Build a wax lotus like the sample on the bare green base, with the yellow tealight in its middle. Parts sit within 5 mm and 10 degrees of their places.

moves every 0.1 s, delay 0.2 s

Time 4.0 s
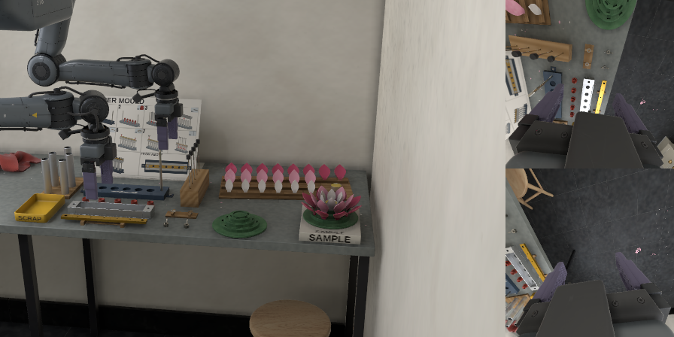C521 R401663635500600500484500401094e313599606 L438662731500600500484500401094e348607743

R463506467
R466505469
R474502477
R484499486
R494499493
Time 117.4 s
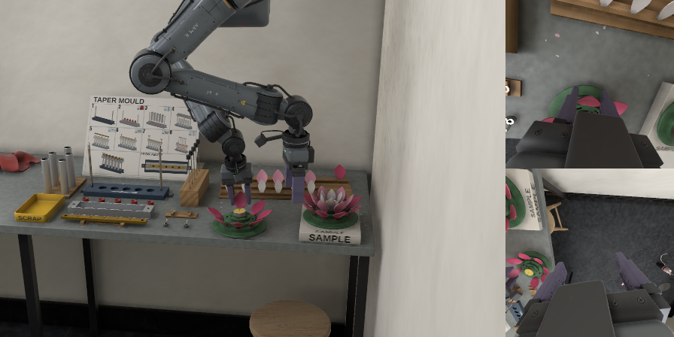C521 R528666643500600500512500401094e442584636 L493712735511598519599490492041e438594756

L497501498
L498501499499500501500
L499502500496500504500
L500504501493500507500
L501505503492500508500
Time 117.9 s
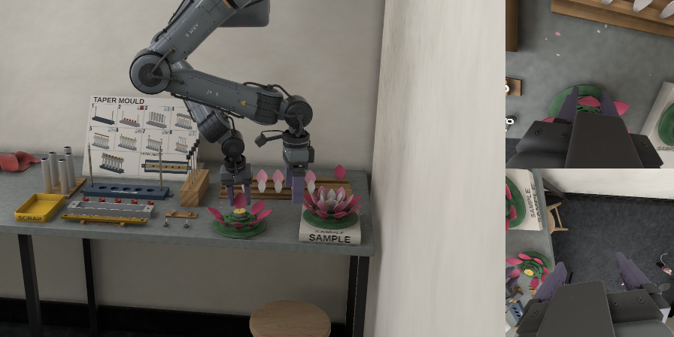C521 R528666643500600500512500401094e442584636 L493713735509598516599492493041e438594756

L502505503492500507500e502502509
L501505502494501504500
L501504502496500501500
L500502500497500500500
L500500500499500500500
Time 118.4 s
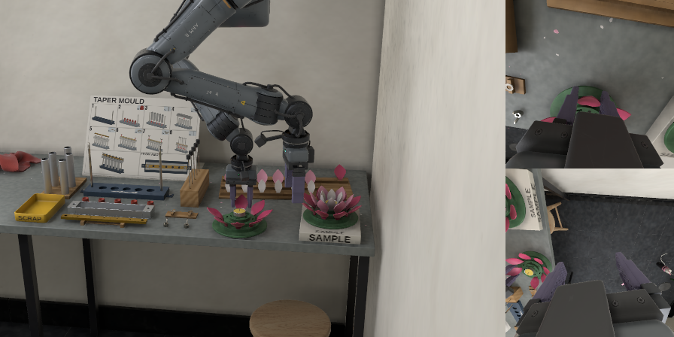C521 R528666643500600500512500401094e442584636 L494715736500600503600501493041e439595759

hold
hold
L500500500500500500510
L500500500500500500505
hold
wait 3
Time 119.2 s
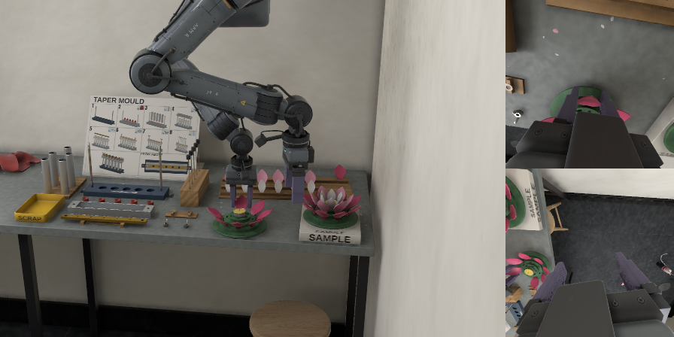C521 R528666643500600500512500401094e442584636 L494715736500600503600501493050e439594759

L500499500
L500491500
L500482500
L501473500
L505467503
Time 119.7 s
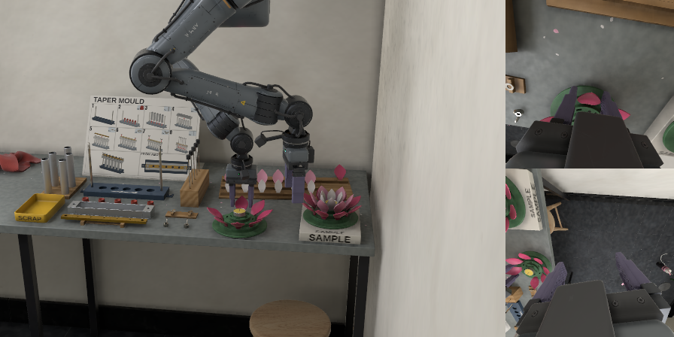C521 R528666643500600500512500401094e442584636 L494713736500600503600501493046e437593760

L516470514500501500500
L528478526500503499500e501501516
L535489534500504499500e507506514
L536497537499505499500e510508507
L537500537499505498500
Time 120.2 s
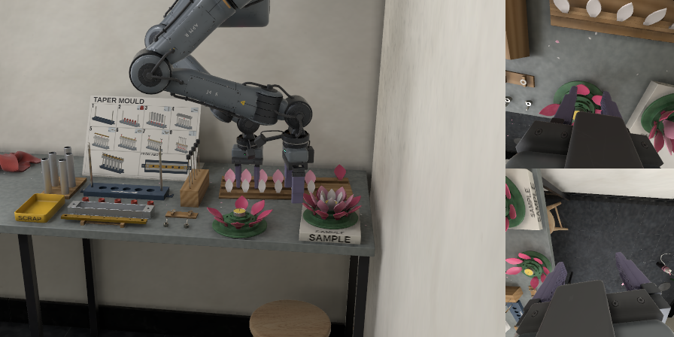C521 R528666643500600500512500401094e442584636 L502698743501600503600500490046e435591766

L537500538499505498500
L536500537499505499500
L537500537499504499500
L538500536
L538500535499501499500
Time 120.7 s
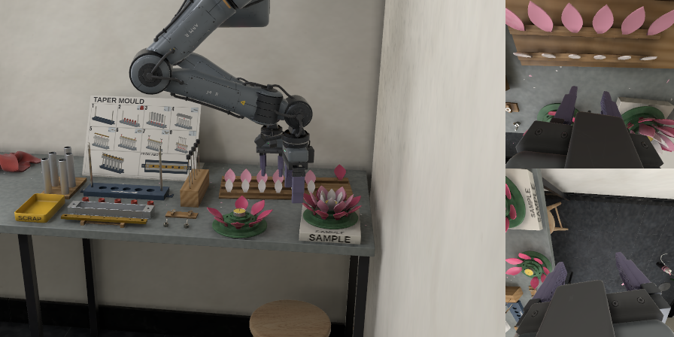C521 R528666643500600500512500401094e442584636 L525698766503600501598497480046e444598764

L538500534
L539500533500499500500
L540500533500497501500
L541500532499495501500
L541500531499494501500
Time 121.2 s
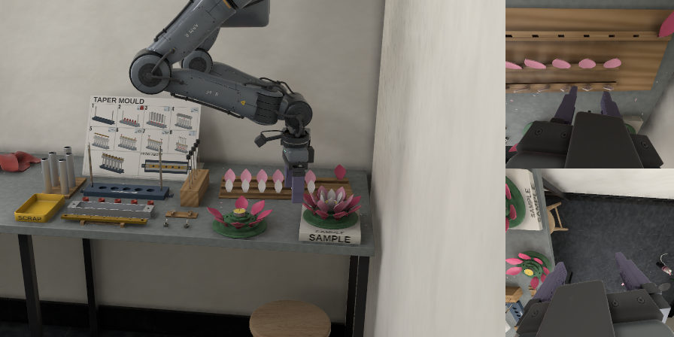C521 R528666643500600500512500401094e442584636 L544698783504600500598496481046e464607762

L541499530500494502500
L541499531500494502500
L541500530500494501500
L537501527500495501500
L531503524500495501500
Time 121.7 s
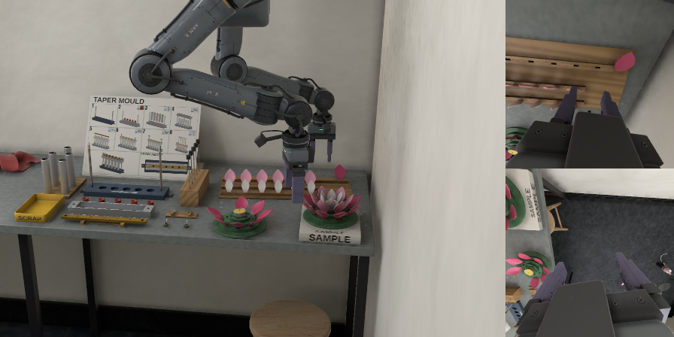C521 R528666643500600500512500401094e442584636 L569698802501600498600499493046e491611769

L524506520
L518509515
L510512508e516494514
L504512503
L500507501
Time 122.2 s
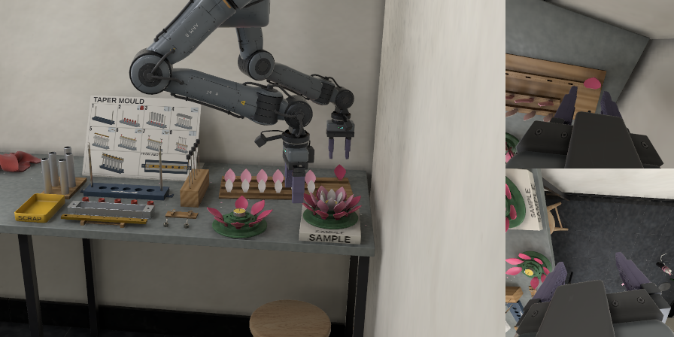C521 R528666643500600500512500401094e442584636 L581702811500600498600500497046e507607779

L500502499
hold
hold
hold
hold
L500510500
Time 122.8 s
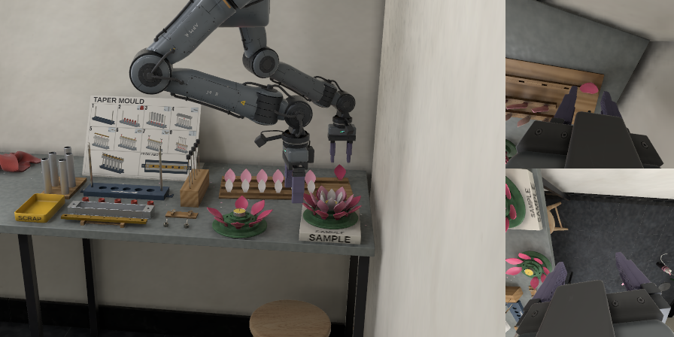C521 R528666643500600500512500401094e442584636 L581704811500600498600500497046e508607779

L500520500500499500500
L500522500
L500520500
L500516500
L500511499
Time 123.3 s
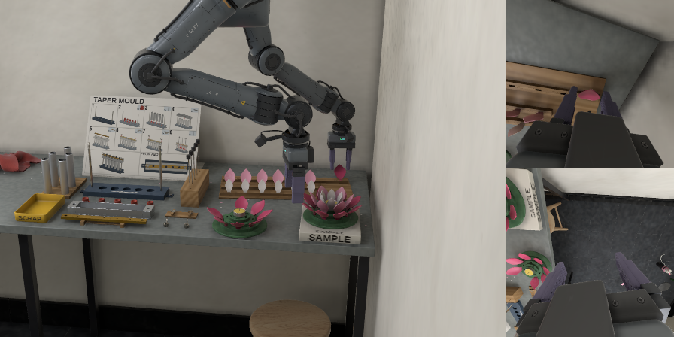C521 R528666643500600500512500401094e442584636 L581713811500600498600500498046e514605782

L500505499
L500501500
hold
hold
L500500500500500500491
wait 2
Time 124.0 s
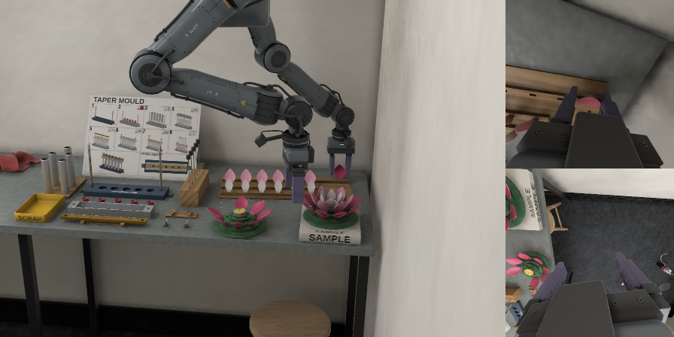C521 R528666643500600500512500401094e442584636 L581716811500600498600500498046e517604783

hold
L500499500
L500492500
L500482500
L500472499
L498465497
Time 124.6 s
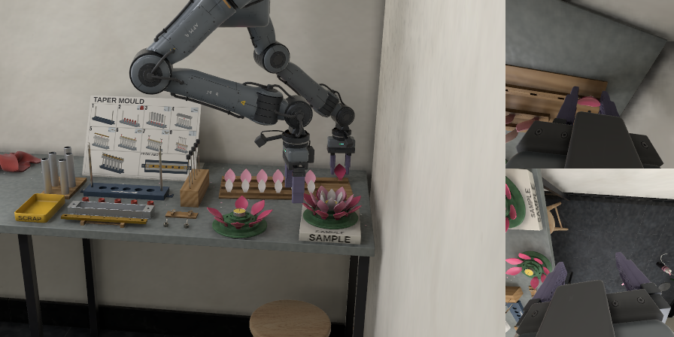C521 R528666643500600500512500401094e442584636 L581713811500600498600500498041e513605781

L488465490
L476470480501499500500
L466483470502498500500
L462494465501498500500
L461500463501497500500
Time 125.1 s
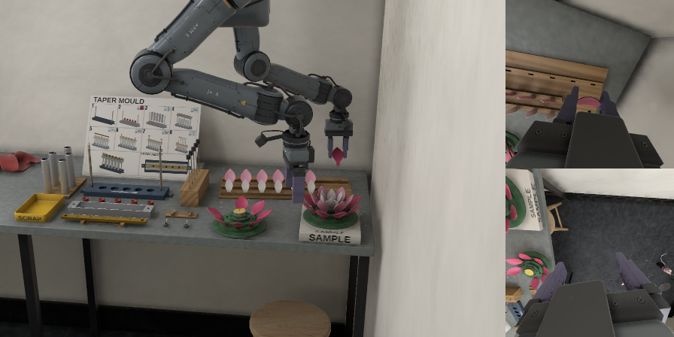C521 R528666643500600500512500401094e442584636 L574696805501600500600499499041e493610770

L461501463502495500500e451496489
L460500463503494499500
L460500465503493499500
L460501464503492499500
L460501465504490499500
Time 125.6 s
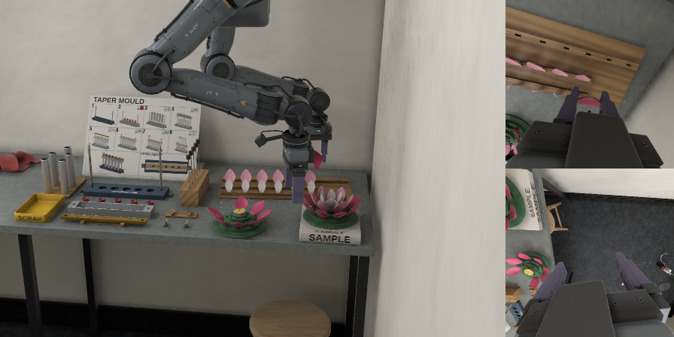C521 R528666643500600500512500401094e442584636 L552696785502600504600498507041e466608765

L459500467504488499500
L459500467504486499500
L458500467504486499500e477487518
L457500468504486499500e483489516
L456500469504486499500e487492507
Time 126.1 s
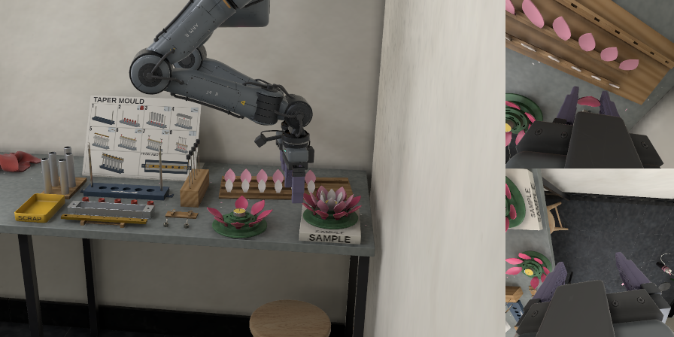C521 R528666643500600500512500401094e442584636 L528696764502599513595494532041e448600771

L456500469503486500500e489494499
L456500469503487500500e490494493
L456500470503488500500e488493486
L456500469502489501500e486492481
L457500470502490501500e485491480
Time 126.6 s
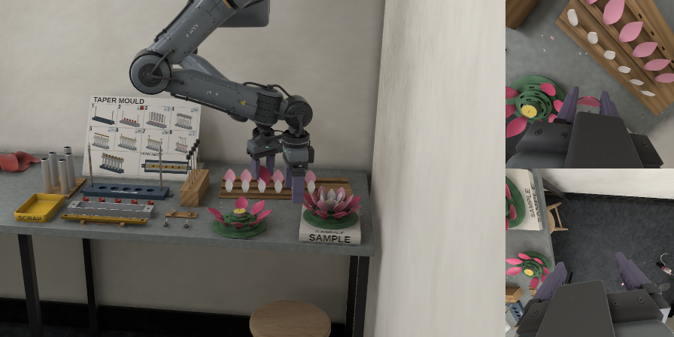C521 R528666643500600500512500401094e442584636 L506696749500598519585490552041e441596770

L461500473501492500500e486491482
L466501476501494500500e488491484
L472501479501496501500e491492486
L478502482e494494488
L488507490500499500500e498498493
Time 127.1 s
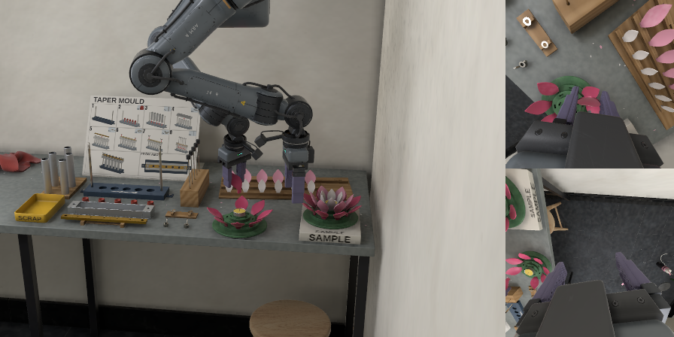C521 R528666643500600500512500401094e442584636 L484696734496598521576489564041e434591760

L496511497e502502497
L500508500
hold
hold
L500507501
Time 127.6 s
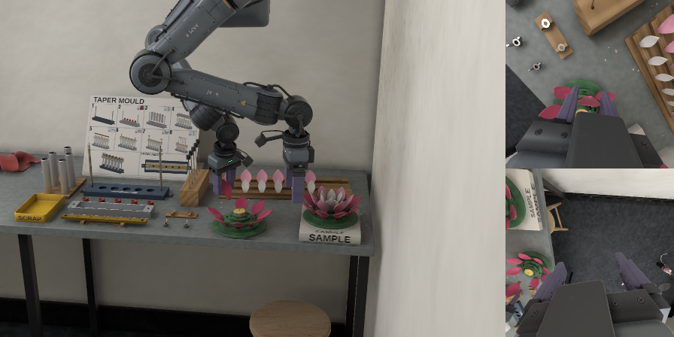C521 R528666643500600500512500401094e442584636 L480699730495598521575490566041e434591758

L500514500
L500518499
L500519499
L499517499500500501500
L500513499
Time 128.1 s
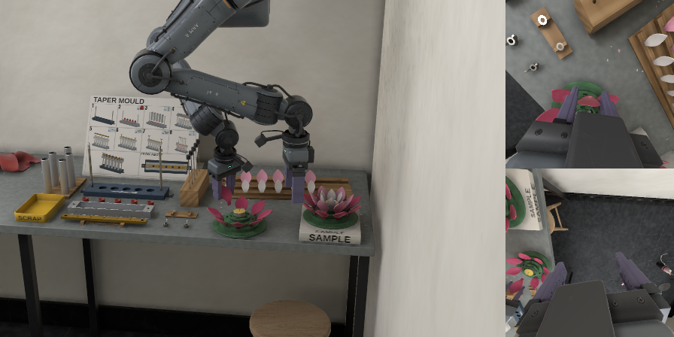C521 R528666643500600500512500401094e442584636 L480706730495598521575489565041e437593756

L501509500
L500506501
L500504500
L500503499
L500502498
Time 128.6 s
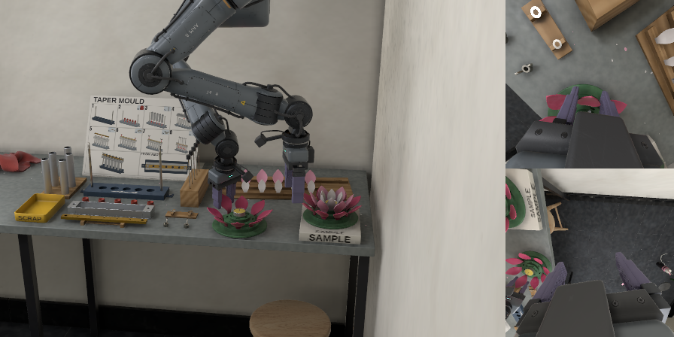C521 R528666643500600500512500401094e442584636 L480711730494598521575490565041e439594754

L499501498
L499501498499500501500
L500501498497500502500
L500502499494500501500
L499504501491500499500e490494515
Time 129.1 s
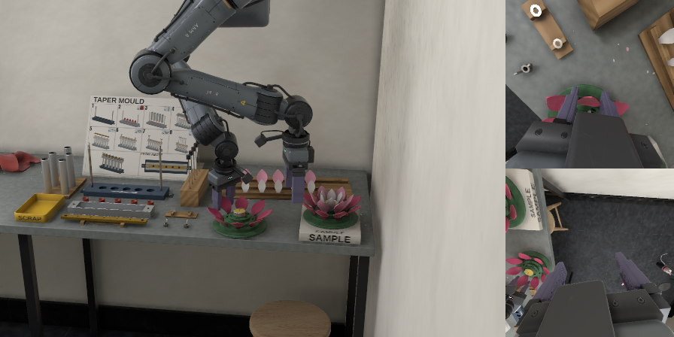C521 R528666643500600500512500401094e442584636 L479712729494598520575491566041e439594754

L498505503490500498500
L499505503490501497500
L500505502492500497500
L499504501496500498500
hold
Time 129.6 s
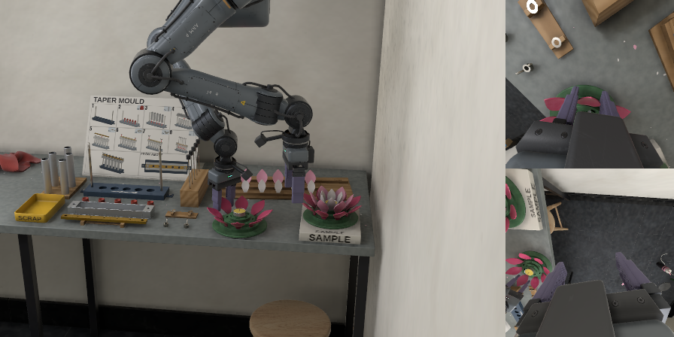C521 R528666643500600500512500401094e442584636 L479714730496600504575500566041e434591761

hold
L500500500499500500500
hold
hold
L500500500500500500510
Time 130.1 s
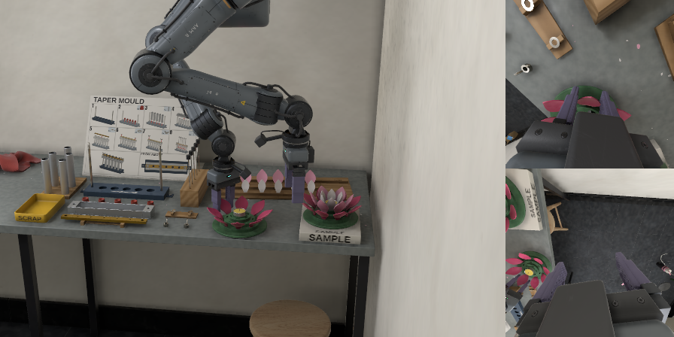C521 R528666643500600500512500401094e442584636 L479715731498600502575501566041e434591761

L500500500500500500505
hold
hold
L500499500
L500491500
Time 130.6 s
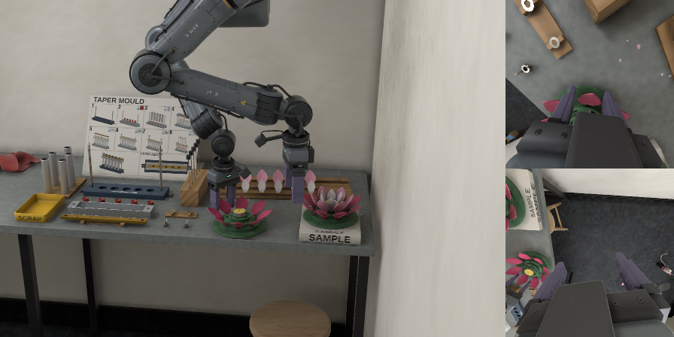C521 R528666643500600500512500401094e442584636 L479715731498600502575501566046e434591761

L501481500
L501471502
L501465508501501500500e485485516
L501471525501505499500e487485528
L502481542500510499500e490485537
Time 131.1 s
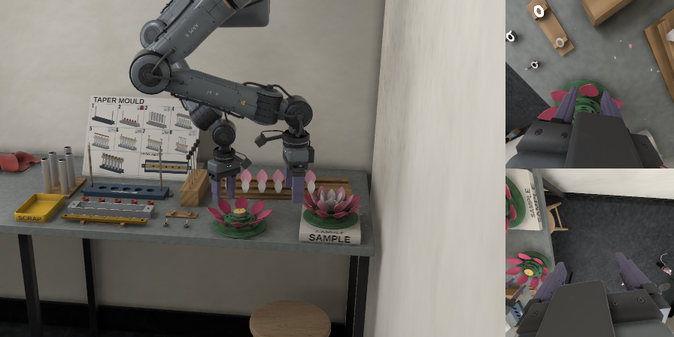C521 R528666643500600500512500401094e442584636 L479703732498600502575501566046e428585765

L503491552500516499500e494486542
L503497554500521499500e499487544
L503500554500524499500e504487545
L502501555499525499500e507486546
L502501554498523500500e510486543
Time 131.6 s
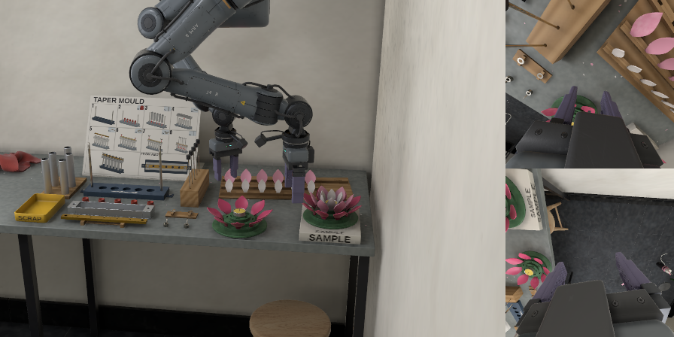C521 R528666643500600500512500401094e442584636 L481698762501600502594498533046e426578788

L502500553498520501500e512487539
L502501548498516501500e513489533
L502503543498512501500e513492527
L502506535498509500500
L501510527499507500500
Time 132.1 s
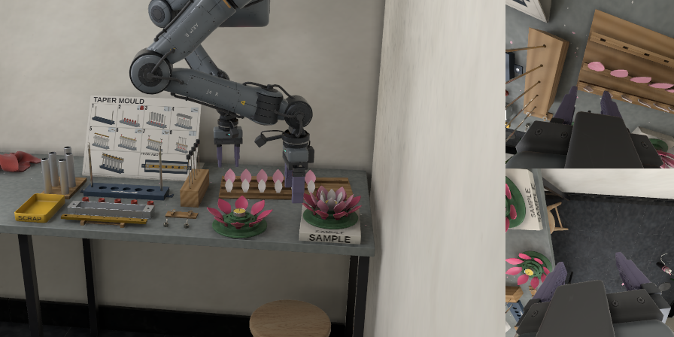C521 R528666643500600500512500401094e442584636 L482699786500600499600500504046e432571807

L500513515
L500513505500501500500
L500508500
hold
hold
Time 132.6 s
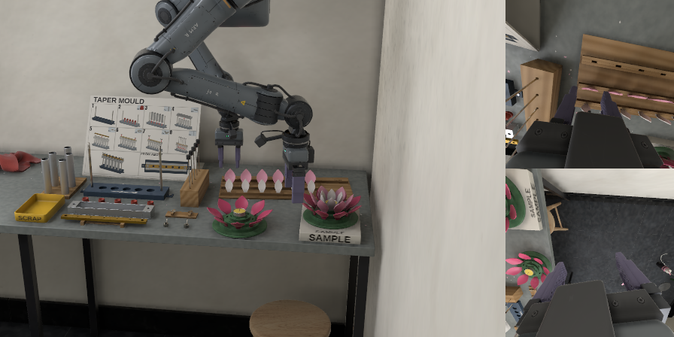C521 R528666643500600500512500401094e442584636 L482704794500600498600500497046e436573809

hold
L501509500500500500497
L502518499
L502521498500499500500
L500519499
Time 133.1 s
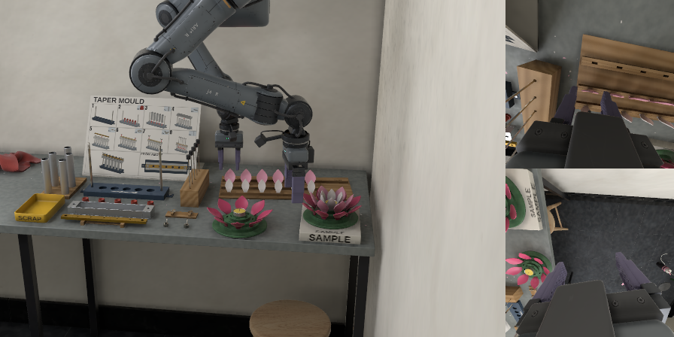C521 R528666643500600500512500401094e442584636 L483708794500600498600500497046e437576808

L500515500
L500510500
L500505500
hold
hold
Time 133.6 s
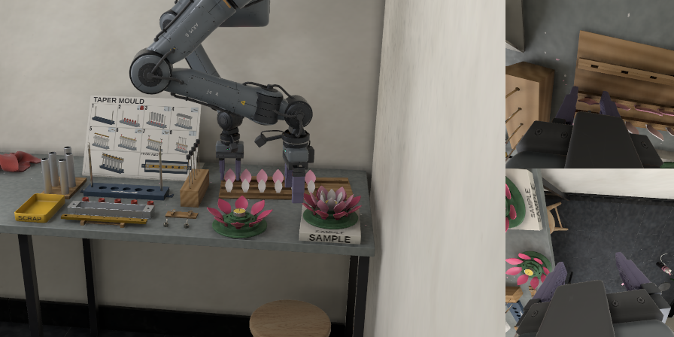C521 R528666643500600500512500401094e442584636 L483715793500600498600500498043e440582804

L500500500500500500490
hold
hold
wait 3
L500498500
L500492500e498494507
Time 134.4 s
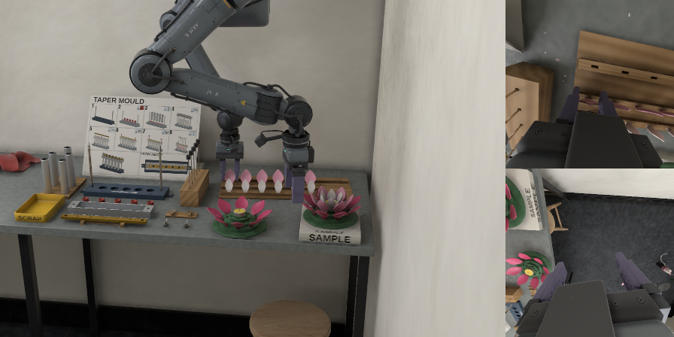C521 R528666643500600500512500401094e442584636 L483715793500600498600500498037e440582804

L500484500
L500473500
L500465498
L501459492500498501500
L503459482501494502500e488479505
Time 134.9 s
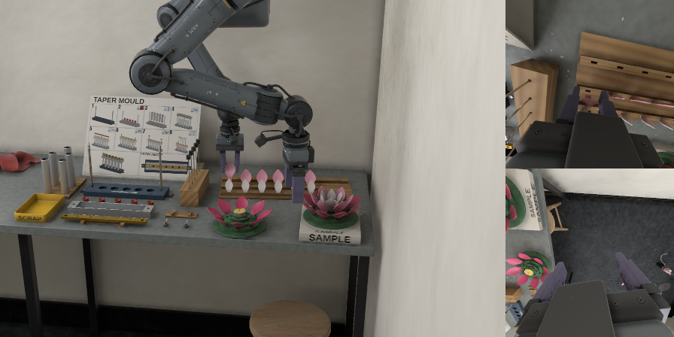C521 R528666643500600500512500401094e442584636 L483704793500600498600500498037e436574809

L505472467502491504500e490496492
L506487454502489505500e492514477
L507496447503488505500e496523470
L506499447504488505500e502524471
L506500448505489505500e511526480
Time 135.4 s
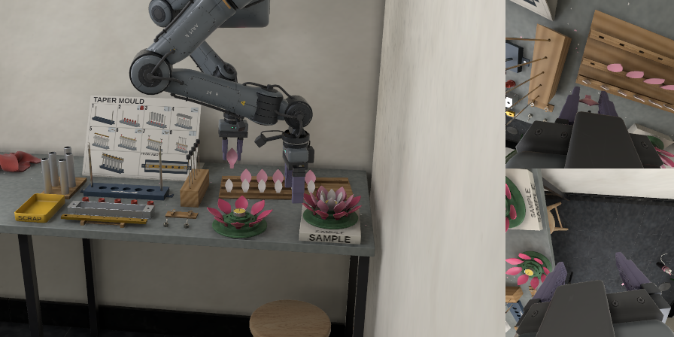C521 R528666643500600500512500401094e442584636 L485691774493600501599507515037e431574802

L505500448506491504500e523528492
L503499448506494503500e535531502
L500499450505497502500e545533503
L499500455505499501500e547531499
L499500459504500501500e542527492
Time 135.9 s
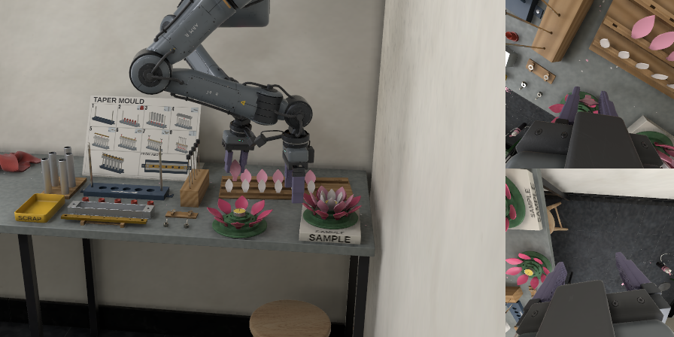C521 R528666643500600500512500401094e442584635 L488691743486598511595510531037e446590798

L500499465502499501500e531521486
L501500472501498501500e518515484
L500505484e506508485
L500510494500500501500e497503489
L500508499
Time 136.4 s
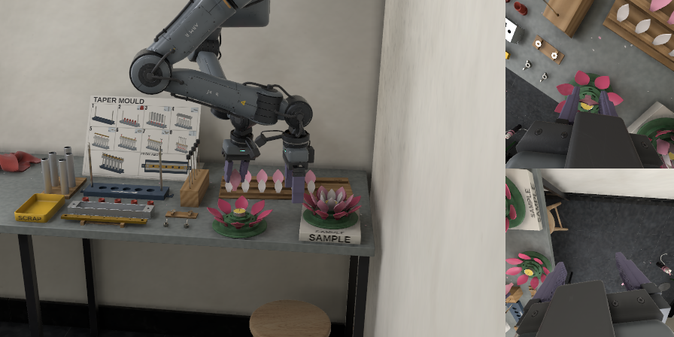C521 R528666643500600500512500401094e442584635 L488692729484598514594510533037e461601792

L500503500
hold
hold
hold
L500508501499500500500
L501517501498500499500
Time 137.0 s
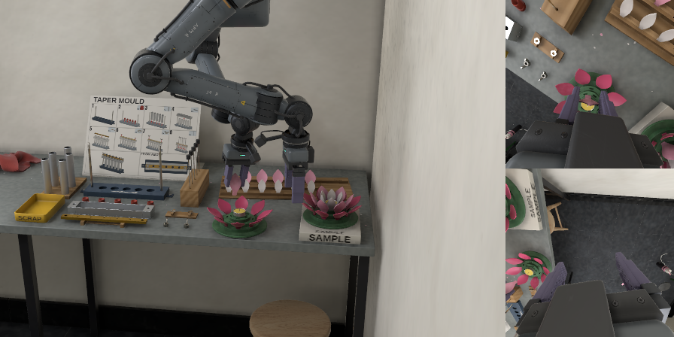C521 R528666643500600500512500401094e442584636 L488694729484598514594511533037e460601790

L501522500498499499500
L501523501498499499500
L500520501
L499516501
L501511500
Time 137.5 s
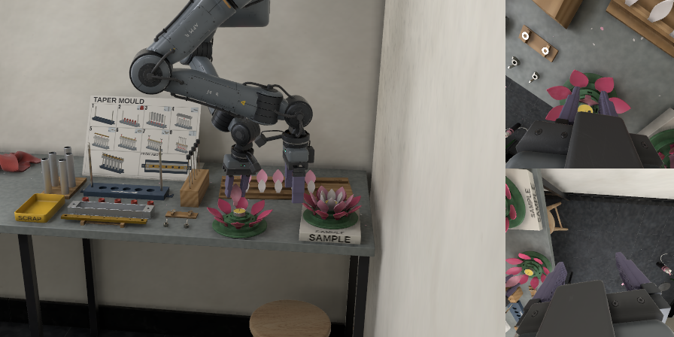C521 R528666643500600500512500401094e442584636 L488706730485598511594511533037e454601783

L501507500
L500505500
L500504500
L501502499
L502502499
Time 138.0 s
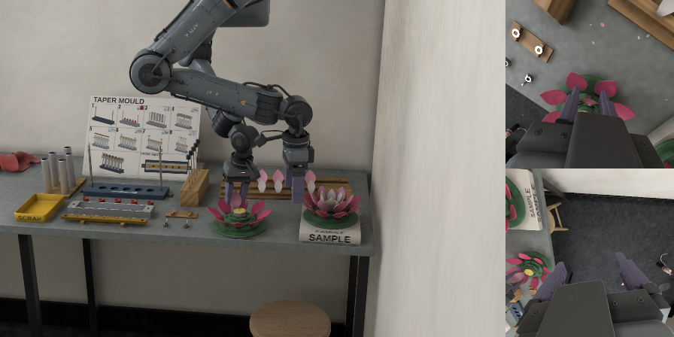C521 R528666643500600500512500401094e442584636 L488709729485598511594511533037e454601781

L503502499
L504502500500500499500
L502503501497500496500
L499504502495500492500
L496505504494500490500e492492515
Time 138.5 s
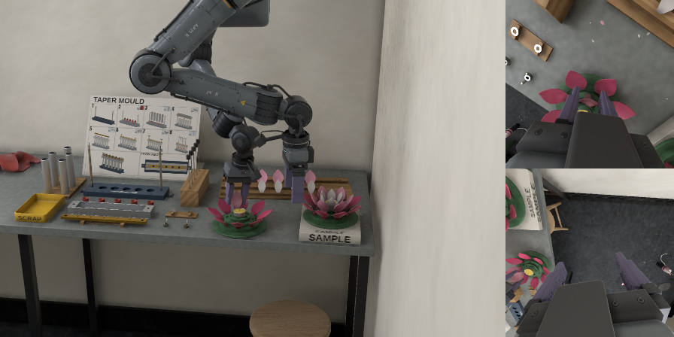C521 R528666643500600500512500401094e442584636 L489709729487599509594510533038e453601781

L496506503494500491500
L498506501495500494500
L500506500496500497500
hold
hold
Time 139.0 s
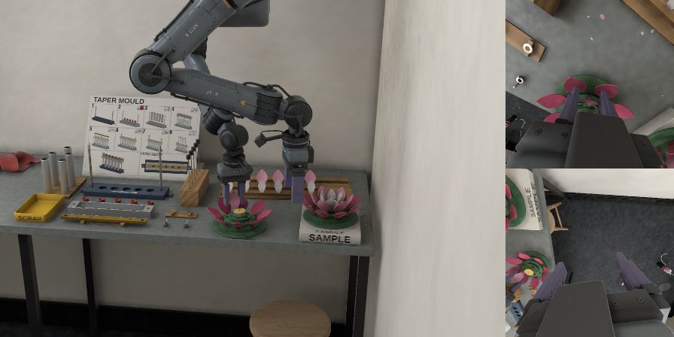C521 R528666643500600500512500401094e442584636 L488711730500600500595501532038e450598786

hold
hold
L500496500
L500492500501500501500
L500492500505500504500
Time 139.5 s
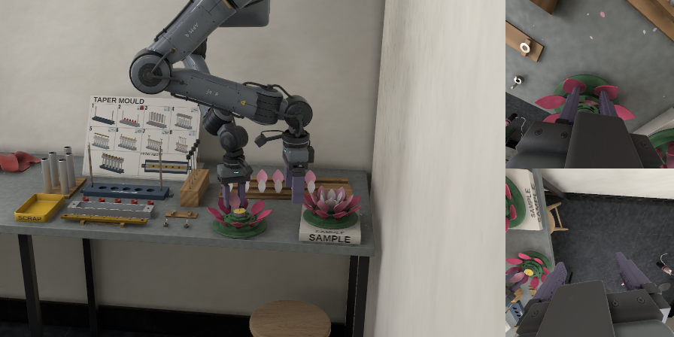C521 R528666643500600500512500401094e442584636 L488711730500600499595500532037e449597786

L501494499509500506500
L501494498511501508500
L501494499511501509500
L501494499511500509500
L501494499511500508500
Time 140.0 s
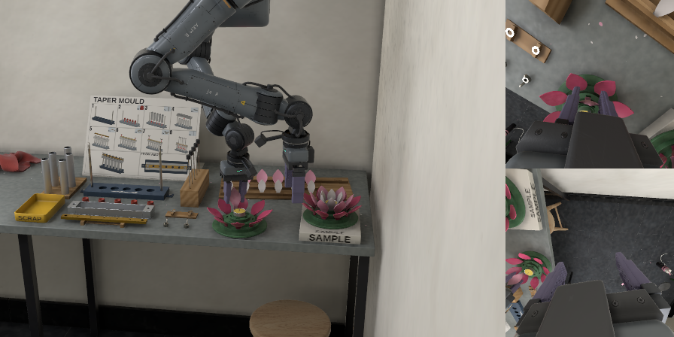C521 R528666643500600500512500401094e442584636 L488707730487598516594508532037e456602782

L500496499507500505500
hold
hold
hold
L501505499498500499500
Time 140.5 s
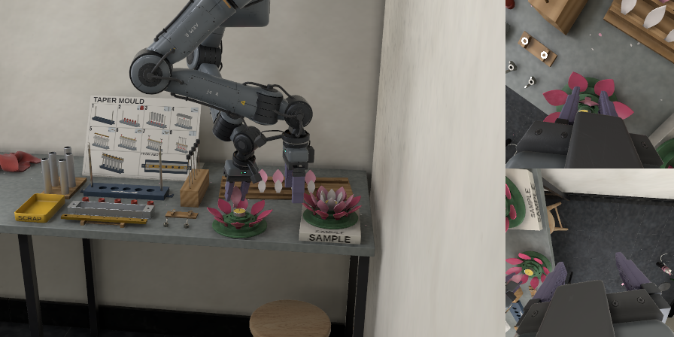C521 R528666643500600500512500401094e442584636 L488706730481595524594511533037e462605779

L500509499496500499500
L499509500
L500507500
L501506500499500499500
L500504500
